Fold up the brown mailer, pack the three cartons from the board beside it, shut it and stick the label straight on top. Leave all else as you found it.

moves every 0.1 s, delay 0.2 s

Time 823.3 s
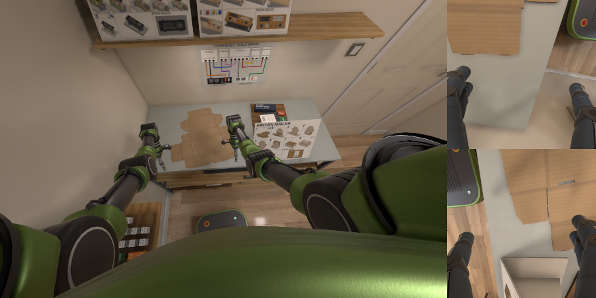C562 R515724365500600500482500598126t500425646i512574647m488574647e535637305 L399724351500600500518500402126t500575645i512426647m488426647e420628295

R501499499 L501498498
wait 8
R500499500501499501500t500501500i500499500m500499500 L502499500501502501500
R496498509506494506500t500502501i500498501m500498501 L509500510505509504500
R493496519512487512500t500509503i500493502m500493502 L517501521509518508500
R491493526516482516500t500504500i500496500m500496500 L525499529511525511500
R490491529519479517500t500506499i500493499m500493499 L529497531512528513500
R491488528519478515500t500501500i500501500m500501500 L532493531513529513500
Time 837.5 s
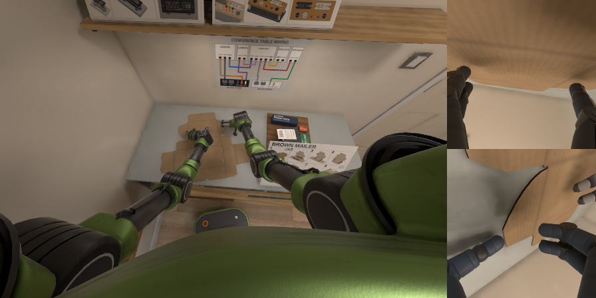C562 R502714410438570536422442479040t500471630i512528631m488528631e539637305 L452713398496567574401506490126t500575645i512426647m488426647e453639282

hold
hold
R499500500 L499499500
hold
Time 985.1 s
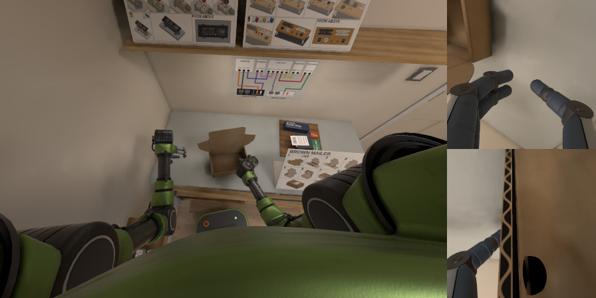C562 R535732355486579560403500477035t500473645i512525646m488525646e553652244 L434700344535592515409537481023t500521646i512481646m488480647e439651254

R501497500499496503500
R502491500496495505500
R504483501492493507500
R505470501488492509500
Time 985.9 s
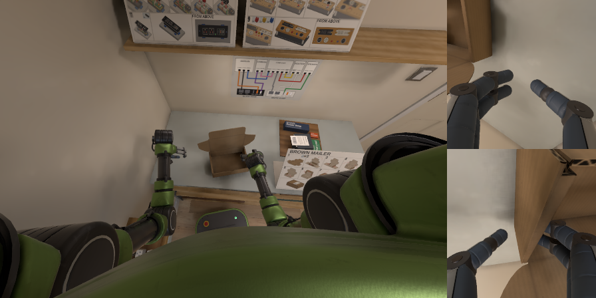C562 R537722356468584545407482466040t500471645i512528646m488528646e551652242 L434700344535592515409537481023t500521646i512481646m488480647e439651254

R510439475486499494500
R511440467488501492500
R511441464489501490500
R512441463489502489500
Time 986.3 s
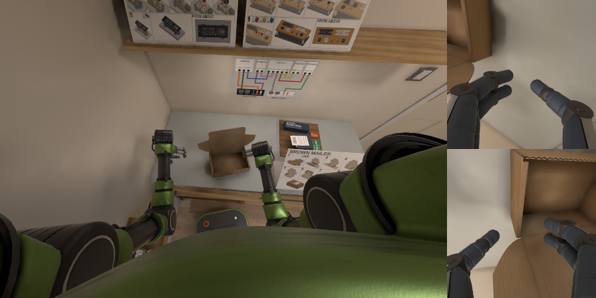C562 R540702350469591528408479467059t500461645i512538646m488538646e550652242 L434700344535592515409537481023t500521646i512481646m488480647e439651254

R514441464489502489500t500496500i500504500m500504500
R519442468490502489500t500492500i500508500m500508500
R527444473490502489500
R538451482491502490500
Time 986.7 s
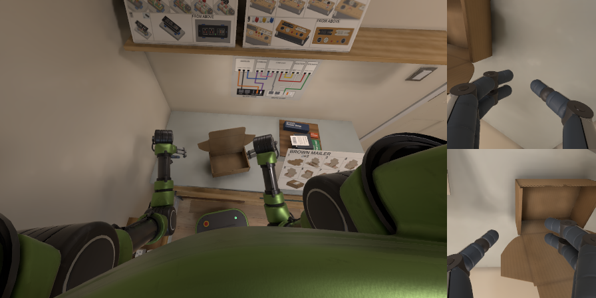C562 R544683338480596518405486471064t500459646i512540646m488540646e551652241 L434700344535592515409537481023t500521646i512481646m488480647e439651254

R549458492492502492500
R557466502493502493500
R563472508494502494500
R565476512495501494500
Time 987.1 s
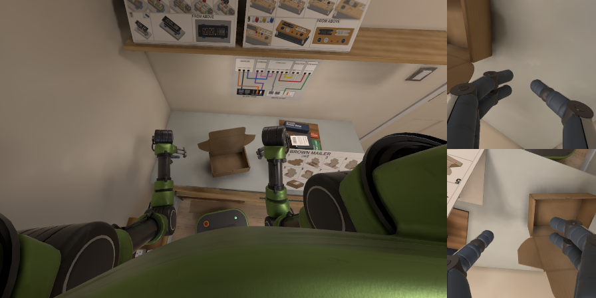C562 R559666333491599508404493473075t500453645i512545646m488545646e549653249 L434700344535592515409537481023t500521646i512481646m488480647e439651254

R566477513496501494500
R566477514496501494500
R563479513496502494500
R546485509
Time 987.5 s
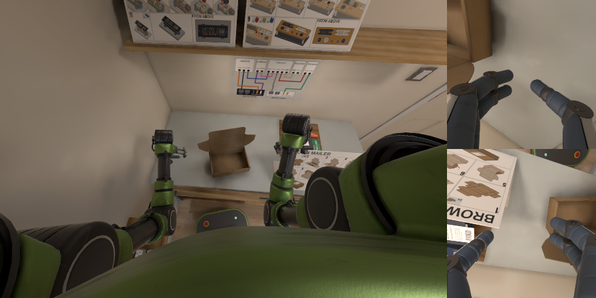C562 R580658337496600503403497474075t500453645i512545646m488546646e551653262 L434700344535592515409537481023t500521646i512481646m488480647e439651254

hold
R509496501
R502498499500500498500
hold
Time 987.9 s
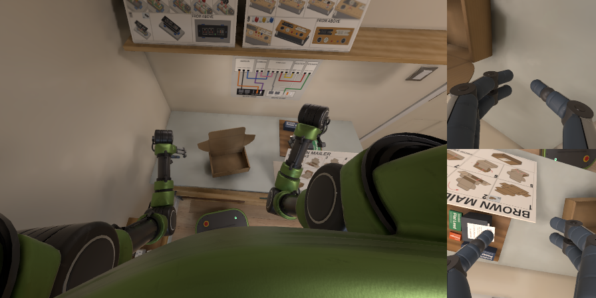C562 R592655339499600500403499475075t500453645i512545646m488546646e554652270 L433700344535593515409537481023t500521646i512481646m488480647e438651254

hold
B499499502
B495495508
B489489518
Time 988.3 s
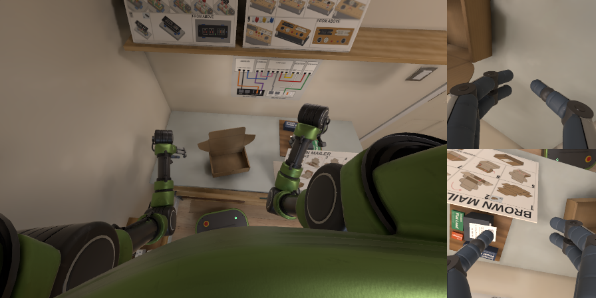C562 R592654339500600500403500475075t500453645i512545646m488546646e554652270 L434700344535592515409537481023t500521646i512481646m488480647e439651254

B484482527
B479476536
B474470544
B470465552
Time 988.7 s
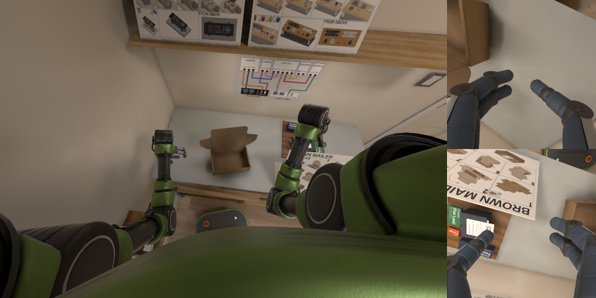C562 R593654339501600500403501475075t500453645i512545646m488546646e555652269 L434700344535592515409538481023t500521646i512481647m488480647e440651253

B466461559
B463457565
B461452570
B459449574
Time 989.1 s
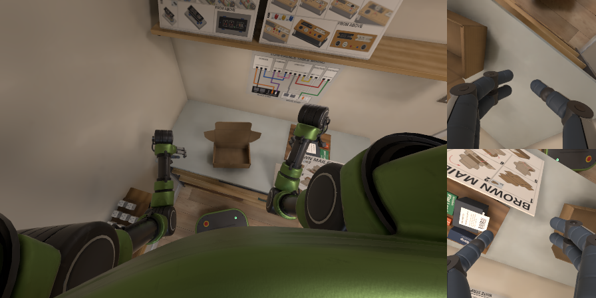C562 R592654339501600500403501475075t500453645i512545646m488546646e555652270 L434700344535592515409538481023t500521646i512481647m488480647e439651254

B456447577
B455446580
B455445581
B455445581
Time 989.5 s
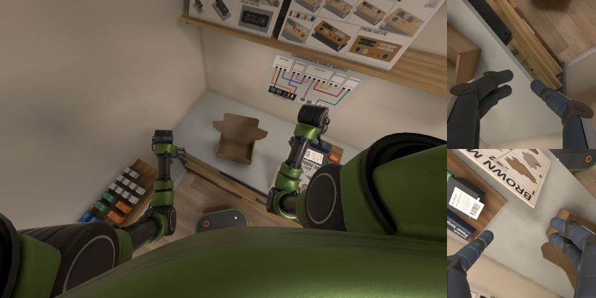C562 R592654339501600500403501475075t500453645i512545646m488546646e554652270 L434700344535592515409538481023t500521646i512481647m488480647e439651254

B456446580
B457448577
B459450573
B461453569
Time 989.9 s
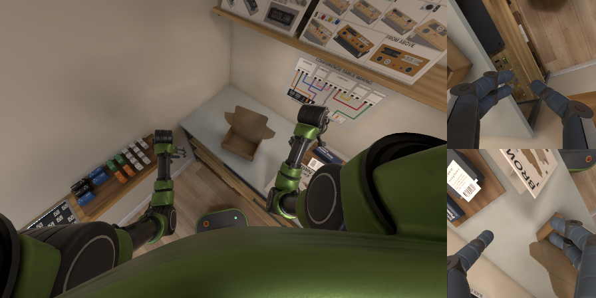C562 R592654340500600500403500475075t500453645i512545646m488546646e552652271 L434700345535592515409538481023t500521646i512481647m488480647e436651259

B464457564
B467461558
B471466551
B475472543
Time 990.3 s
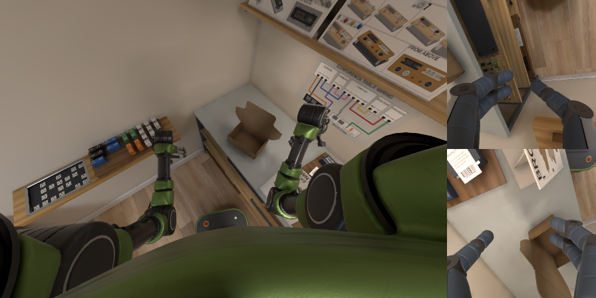C562 R592654340500600500403500475075t500453645i512545646m488546646e552652271 L433700345535592515409537481023t500521646i512481647m488480647e436651258

B480478534
B485483525
B491489517
hold
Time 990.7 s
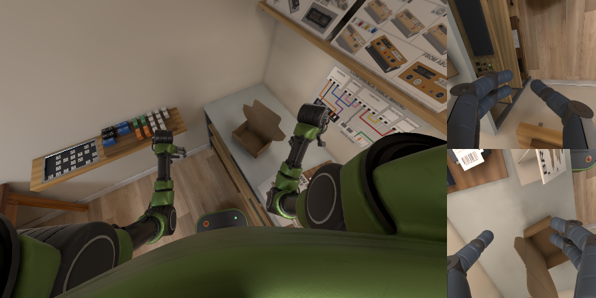C562 R592654340500600500403500475075t500453645i512545646m488546646e553652271 L433699345535593515409537481023t500521646i512481647m488480647e437651256

hold
hold
hold
hold
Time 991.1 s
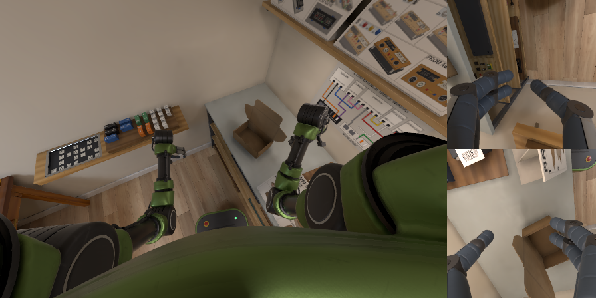C562 R592654339500600500403500475075t500453645i512545646m488546646e554652270 L433700344535592515409537481023t500521646i512481647m488480647e439651254

hold
hold
hold
hold
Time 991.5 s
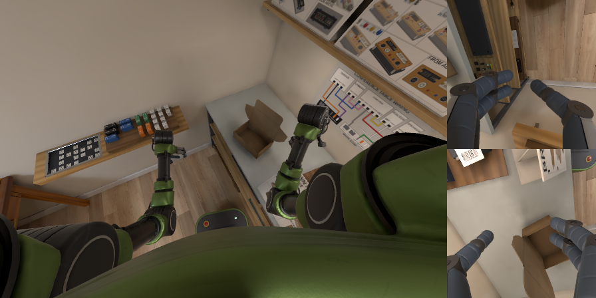C562 R592654339500600500403500475075t500453645i512545646m488546646e554652270 L433700344535593515409537481023t500521646i512481647m488480647e438651254

hold
hold
hold
hold
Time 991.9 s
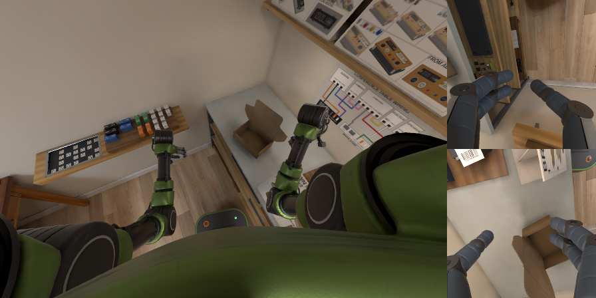C562 R592654339500600500403500475075t500453645i512545646m488546646e554652270 L434700344535592515409537481023t500521646i512481647m488480647e439651254

R500495499e500495501 L500495499e500495501
R500487499e500488501 L500487499e500488501
R500480499e500480501 L500480499e500480501
R499478499e500478500 L500478499e500477501
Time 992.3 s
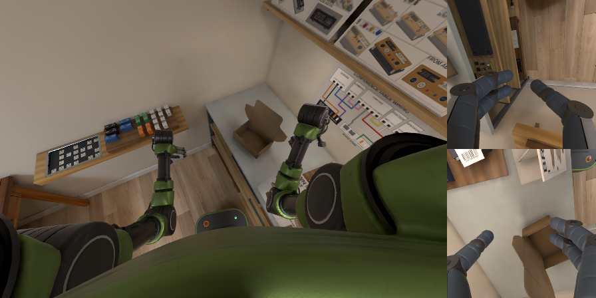C562 R592654339500600500403500475075t500453645i512545646m488546646e554652270 L434700344535593515409537481023t500521646i512481647m488480647e438651254

R499482498e500482500 L500482499e500481501
hold
hold
hold
